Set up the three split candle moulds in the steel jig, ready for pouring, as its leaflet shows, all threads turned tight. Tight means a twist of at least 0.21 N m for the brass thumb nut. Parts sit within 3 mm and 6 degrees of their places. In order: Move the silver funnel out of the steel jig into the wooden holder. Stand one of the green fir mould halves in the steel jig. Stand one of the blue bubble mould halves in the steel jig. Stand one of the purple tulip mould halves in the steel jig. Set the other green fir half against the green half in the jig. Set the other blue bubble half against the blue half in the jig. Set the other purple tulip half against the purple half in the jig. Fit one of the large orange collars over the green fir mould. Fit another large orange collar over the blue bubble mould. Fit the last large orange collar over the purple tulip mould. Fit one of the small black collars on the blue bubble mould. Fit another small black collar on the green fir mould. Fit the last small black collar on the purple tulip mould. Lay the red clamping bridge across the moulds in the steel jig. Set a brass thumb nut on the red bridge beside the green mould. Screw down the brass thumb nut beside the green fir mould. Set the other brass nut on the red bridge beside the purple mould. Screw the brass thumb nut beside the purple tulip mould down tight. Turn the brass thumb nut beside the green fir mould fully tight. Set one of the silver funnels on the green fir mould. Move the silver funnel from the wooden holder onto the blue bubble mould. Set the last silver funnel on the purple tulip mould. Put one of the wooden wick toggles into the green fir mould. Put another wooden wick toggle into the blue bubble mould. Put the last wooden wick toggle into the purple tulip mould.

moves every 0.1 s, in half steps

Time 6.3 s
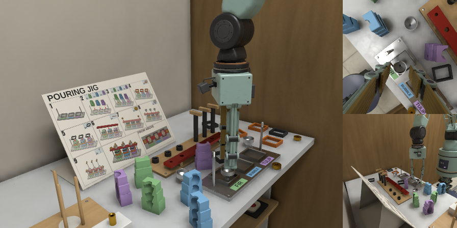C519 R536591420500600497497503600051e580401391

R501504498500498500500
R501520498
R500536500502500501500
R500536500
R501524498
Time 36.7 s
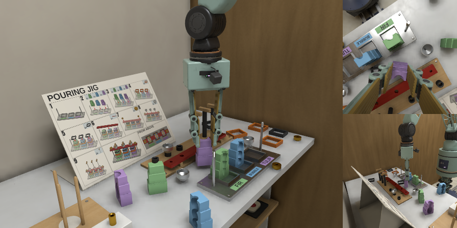C519 R522583440500600501401500489038e579405397

R540414519498552499500
R545424522498568499500
R543440521498574499500
R540456519499576497500
R536460517499576497500
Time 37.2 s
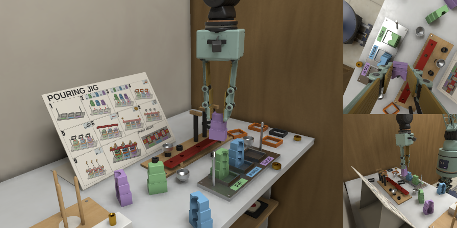C519 R533565446499600500412499548038e593393394

R534462516499576497500
R534462516501576498500
R533464515501576498500
R532466517501576498500
R533470515498576499500
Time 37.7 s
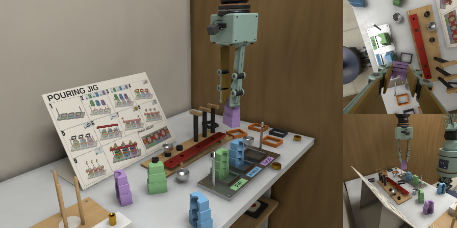C519 R542555450500600500466499594038e603386392

R534476516498576499500
R536482517501576498500
R536488517501576498500
R540506519501574498500
R541528520499572497500
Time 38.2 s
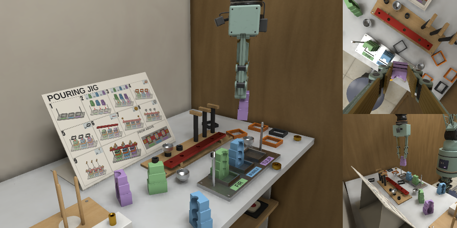C519 R552551455500600500536500593038e609383393

R534562516498560499500
R529588513501546498500
R519604510503528499500
R511600506503514499500
R506580501503506499500
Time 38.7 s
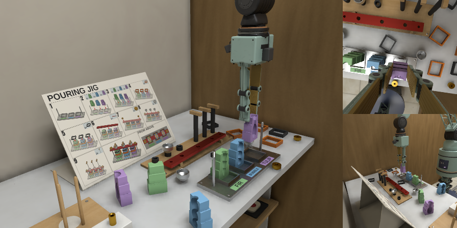C519 R559574458500600499568500574038e604394406

R503552499502502501500
R500522500
hold
hold
hold
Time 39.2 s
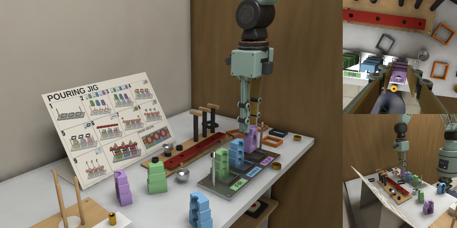C519 R559581458500600500568500573038e601398409

hold
R501504498
R501508498
R498510499
R500508500
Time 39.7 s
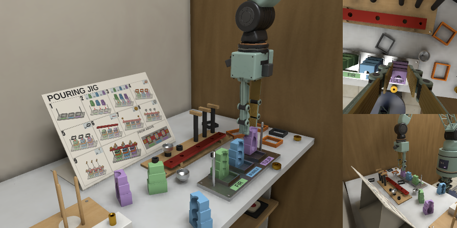C519 R559583458500600500568500573038e600398410

R500508500
R500508500
R500508500
R500508500
R500508500
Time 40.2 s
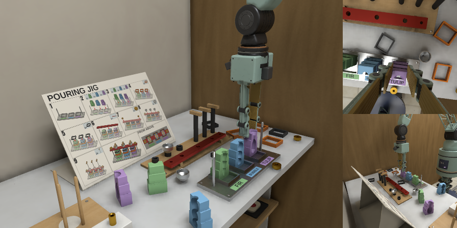C519 R559585458500600500568500573038e599400411

R500508500
R500506500
hold
hold
R500500500
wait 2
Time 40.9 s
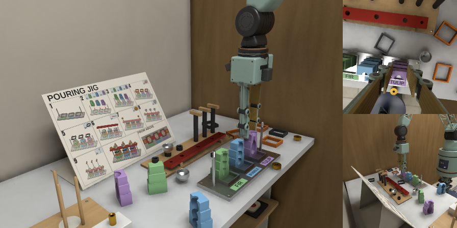C519 R559586458500600500568500573038e599400411

hold
R500500500500500500510
hold
hold
hold
hold
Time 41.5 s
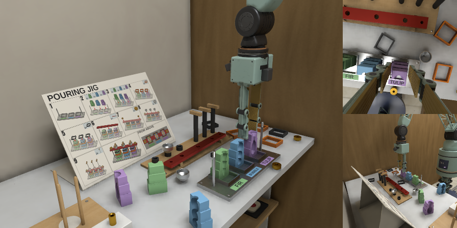C519 R559586458500600500568500573048e599400411

hold
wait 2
R500472500
R498444499
R490434490500502500500
R472446480498504499500
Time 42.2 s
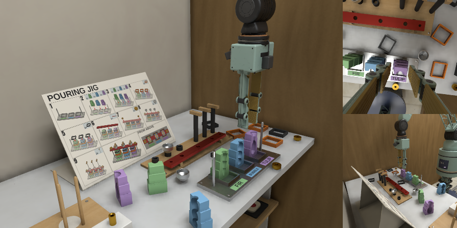C519 R558575457500600500569500572048e602395406

R441468462498508499500
R414488445500514500500
R397506433500520500500
R394512431498524499503
R392514430499528502500
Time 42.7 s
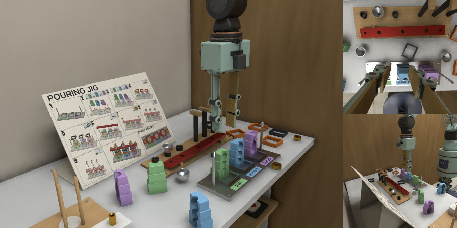C519 R533574441501600500580499559049e590396396

R391516428499530502500
R393514429498530504500
R390516430498530504500
R393514429498528504500
R393514429498524504500
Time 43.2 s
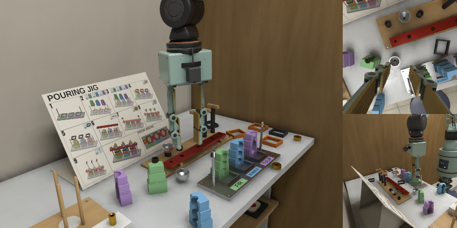C519 R505577422502600500594498535051e572403384

R399514434500520504500
R410514440500516504500
R432514454497512505500
R456514472497506505500
R477508488
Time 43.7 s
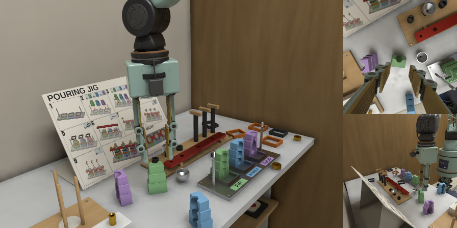C519 R486581410501600500597499524051e560411376

hold
hold
hold
R500520500
R502538501
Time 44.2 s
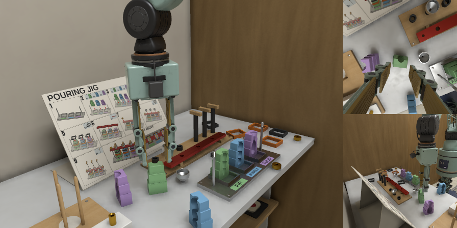C519 R486583410500600500597500525051e559412376

R499540502
R500524500
R500512500
R500510500
hold
